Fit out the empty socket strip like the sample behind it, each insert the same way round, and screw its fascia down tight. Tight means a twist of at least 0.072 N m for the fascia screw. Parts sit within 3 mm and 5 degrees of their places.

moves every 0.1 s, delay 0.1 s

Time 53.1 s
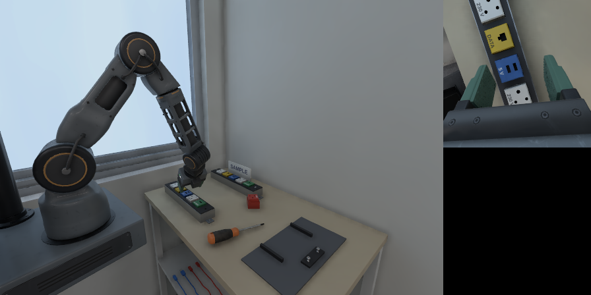C515 R462592445479580557590492544068e441478396

R536497481494528493500
R537498479494528493500
R537499477494528494500
R537500476493528496500
R537500475493528496500
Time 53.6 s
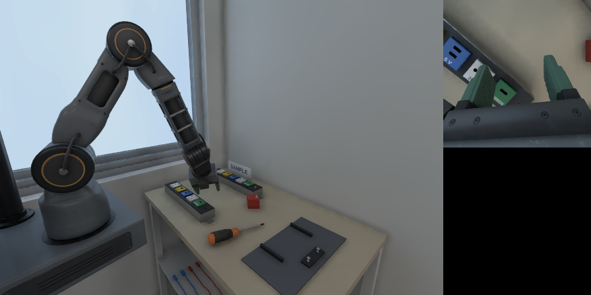C515 R484591433520586547598483490068e438474389

R537501473493528497500
R536501472493528498500
R536501471493528499500
R535501470494528500500
R533501471495527501500
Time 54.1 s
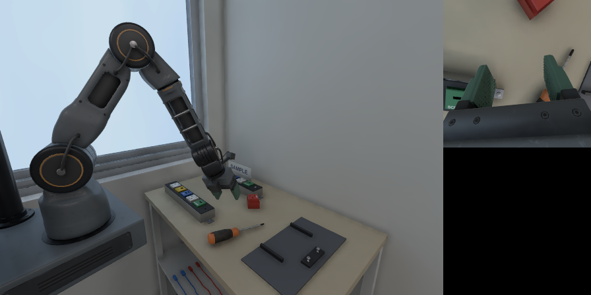C515 R503592418540589520580476445068e442476388

R530501472495526502500
R529502472496526503500
R529503470497528504500
R530503468498529504500
R529503467499528504500
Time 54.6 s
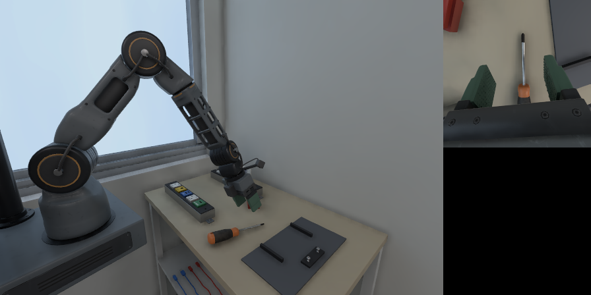C515 R519593402538592494545476414068e450481387

R527503467501528505500
R525504467502528506500
R525505467503528506500
R524506467505527506500
R523506467507527506500
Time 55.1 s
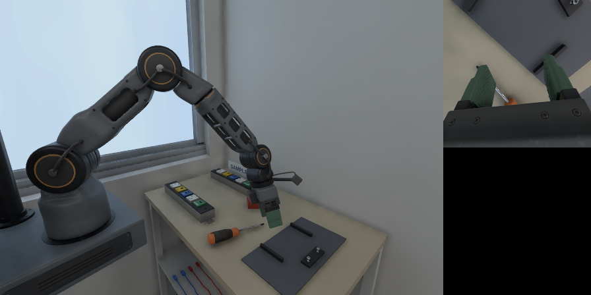C515 R533596385521596483499483401068e461491381

R522507467508527506500
R522508467509526507500
R521510467510525507500
R518513472510521505500
R513515478509515504500
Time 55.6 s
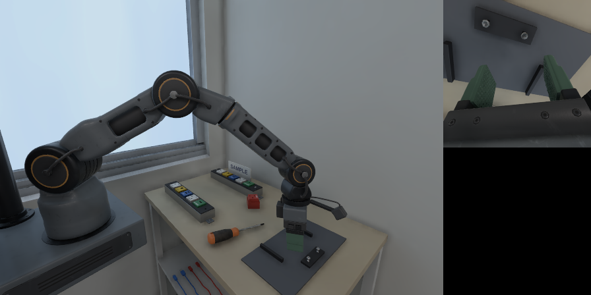C515 R545601368502600495455497411068e472505369

R508511487505509502500
hold
hold
R500500501500500500500
R500500500
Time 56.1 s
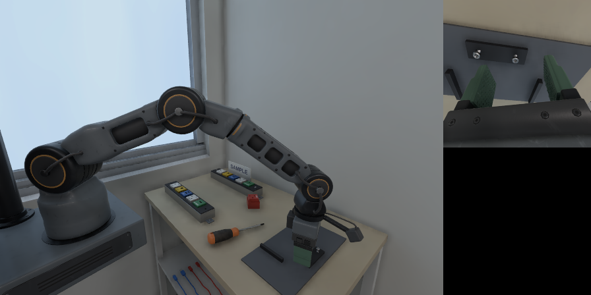C515 R547603365500600500448500415068e474510366

R500500500500500500460
R500502501500500500460
R500507501500500500460
R500509501
R500508501
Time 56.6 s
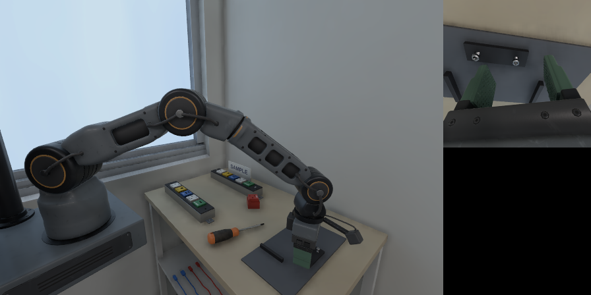C515 R547605365500600500448500415066e475511367

R500505501500500500460
R500502500500500500460
R500500500500500500460
R500500500500500500466
hold
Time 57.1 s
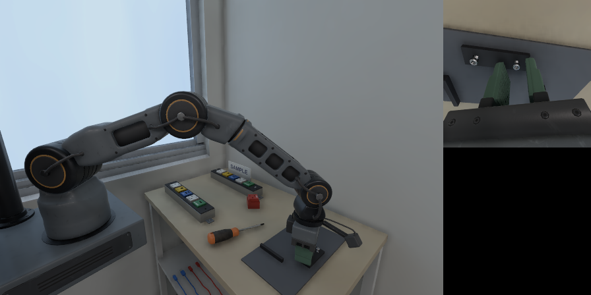C515 R547607365500600500448500415016e475513367

hold
hold
hold
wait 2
R500496500
R499492500
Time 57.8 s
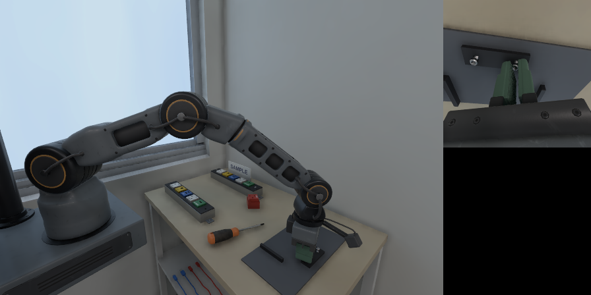C515 R547607365500600500448500415008e475513367

R494485507500505500500
R487479516500512500500
R480479525500519500500
R474484531500525500500
R470489534500528500500
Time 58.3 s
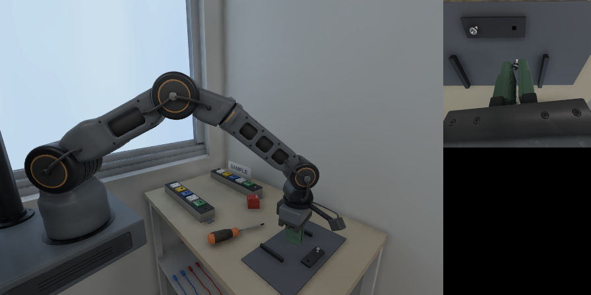C515 R539598375500600500428500431008e469500371

R469491534500528500500
R468494532500528501500
R468495531500528501500
R468496531500529500500
R467497530500529500500
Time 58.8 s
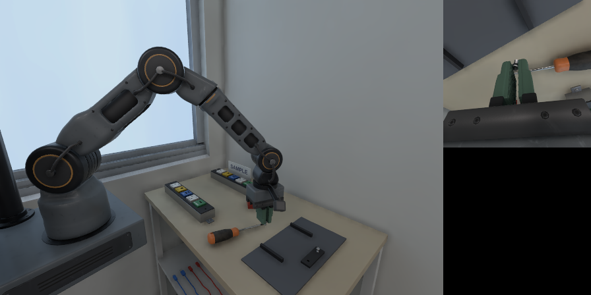C515 R523594390500600500404500472008e461490378

R467498529500528500500
R467498527500528500500
R466498526501529501500
R465499526501529501500
R466500525500529500500
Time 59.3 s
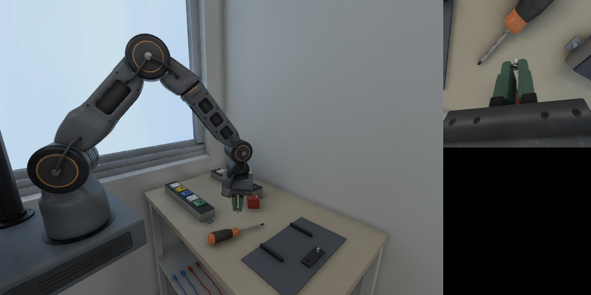C515 R504593405500600500403500524008e451482385

R465501524500528500500
R466502522500528500500
R467503521500528500500
R471503518500524501500
R477503514500519501500
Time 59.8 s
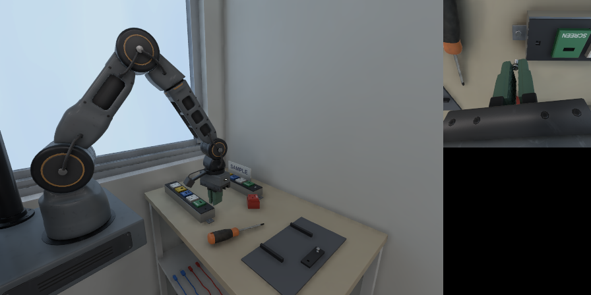C515 R486595416501600500428501569008e443477391

R486503508501512500500
R495503503
R499503500
hold
hold
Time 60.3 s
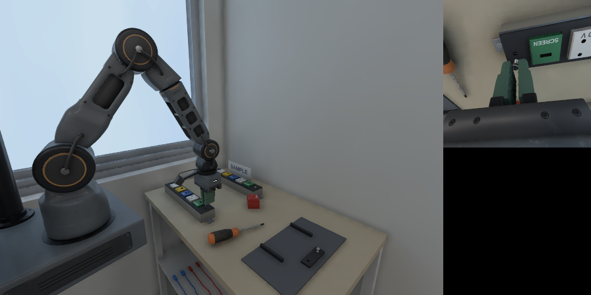C515 R481596419500600500438500579008e440476393

hold
R500501500
R500503499
R499505498
R499505498
R499505499
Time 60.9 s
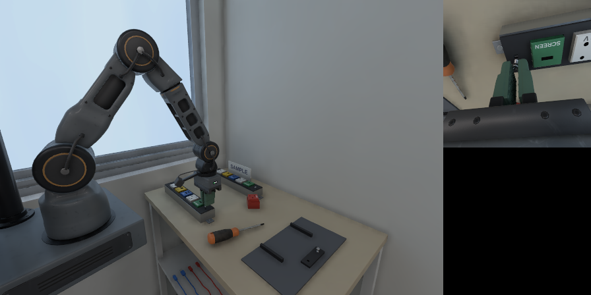C515 R480598419500600501438500578008e441477394

R499505499
R500504500
R500503500
R500502500
R500502500
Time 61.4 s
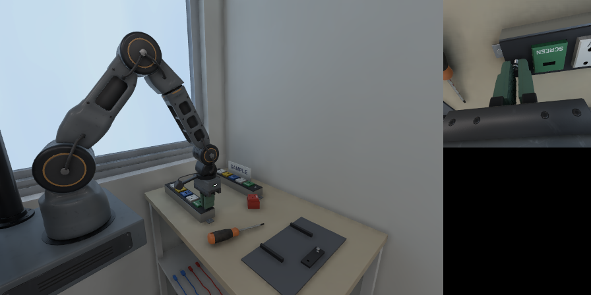C515 R480600419500600500438500578008e442478394

R500503500
R500504500
R500503500
R500504500
hold
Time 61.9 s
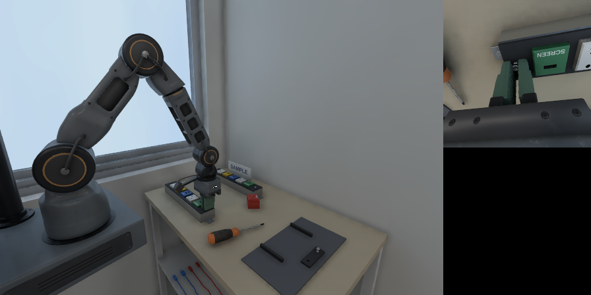C515 R480601419500600500438500578008e443479395

hold
R500500500500500500510
R500500500500500500505
R499500502
R496500502
R488500496
R481500488
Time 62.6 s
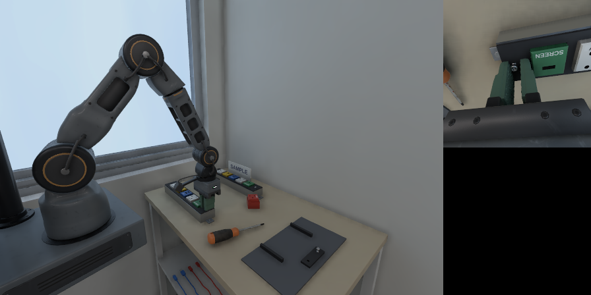C515 R480601419500600500438500578014e443479395

R486500486
R499500490
R515500503
R523500514
R517500516
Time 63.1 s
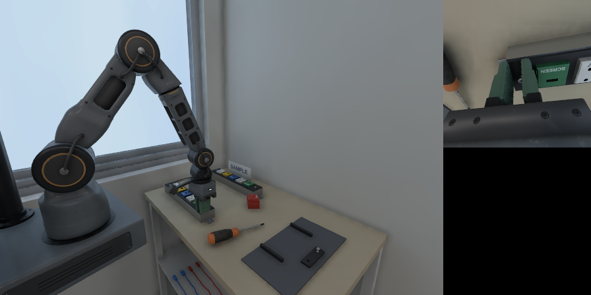C515 R477602415500600500438500578014e442478393

R502501510
R485500497
R478500486
R484500484
R498500490
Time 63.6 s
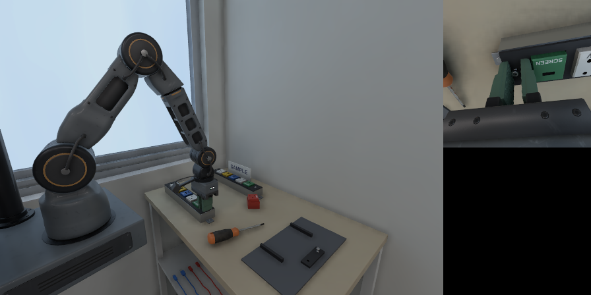C515 R476602416500600500438500578013e442477393

R515500503
R523500514
R517500515
R502501510
R485500497
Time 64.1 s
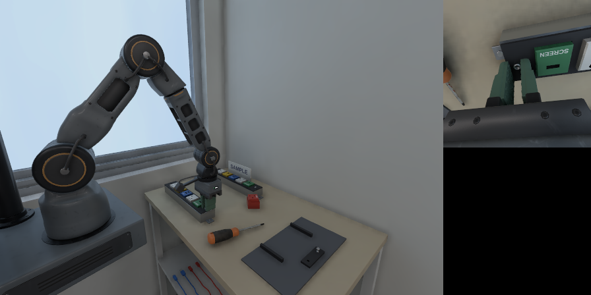C515 R481602419500600500438500578013e444480395

R477500486
R485500485
R498500490
R515500503
R523500514
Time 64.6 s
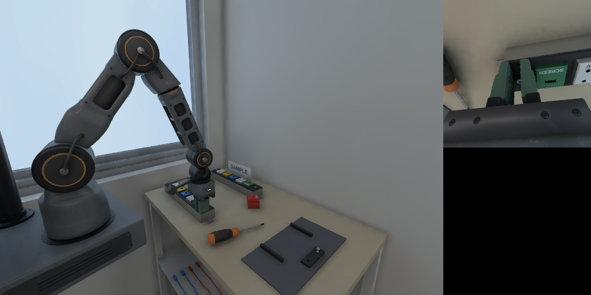C515 R476602414500600500438500578015e443478394

R517500516
R502500510
R485500497
R478500486
R484500484
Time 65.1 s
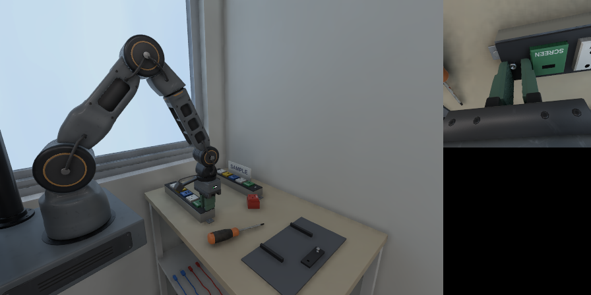C515 R478602418500600500438500578014e442478394

R498500490
R515501503
R523501514
R517500516
R502500510
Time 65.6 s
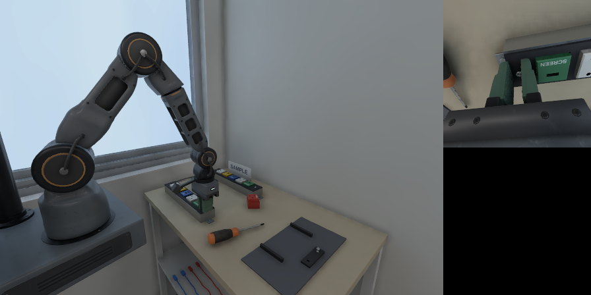C515 R481602418500600500438500578014e444479395

R486501497
R477500486
R484500484
R498500490
R515500503
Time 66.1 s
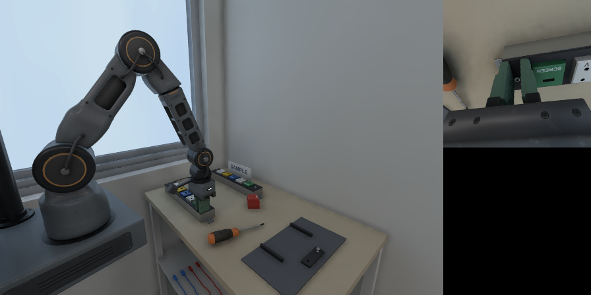C515 R475602415500600500438500579013e442477393

R523500514
R518498513
R506496507
hold
hold
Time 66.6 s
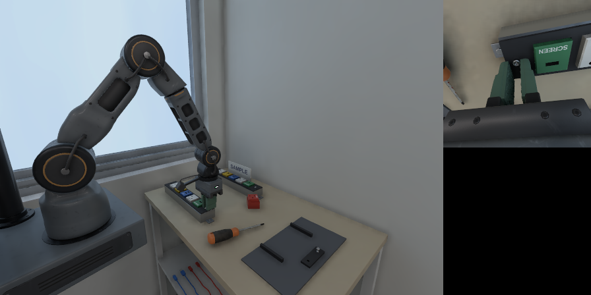C515 R481601419500600500438500578013e443479395

hold
hold
R510491497500498499540
R522483492501495498540
R536485485500492500540
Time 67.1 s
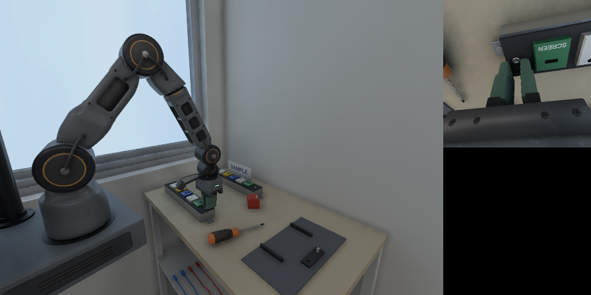C515 R483599419501600500437500578013e443479394

R545492481499490502540
R551497478499489502540
R551499475499488502500
R549500474499487502500
R549501473500487502500
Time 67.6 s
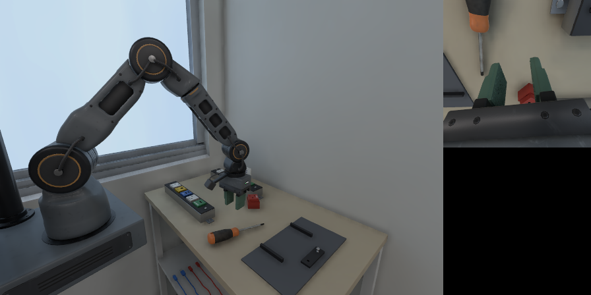C515 R509595408498600500422499563045e456486387

R548502472500488501500
R548503471500488501500
R547504470500487500500
R546505468501486499500
R545506467501487499500
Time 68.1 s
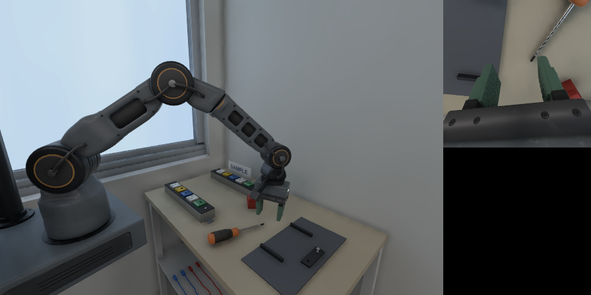C515 R535596393496600499410496543053e469501379

R543507468501487499500
R540509470500488498500
R534511473500490497500
R525514479500492497500
R516514486500494498500
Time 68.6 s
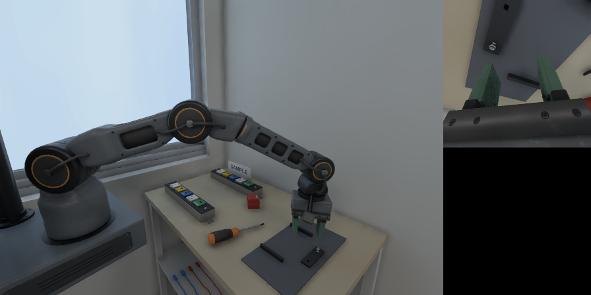C515 R556600377498600500402498522053e478523372

R508509493
hold
R501500501500500499500
hold
hold
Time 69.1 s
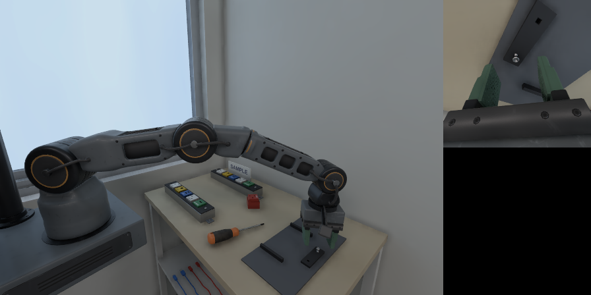C515 R560603374500600500402500518053e479528371

hold
hold
R500504500500500500460
R500507500500500500460
R500508500500500500460
R499507500
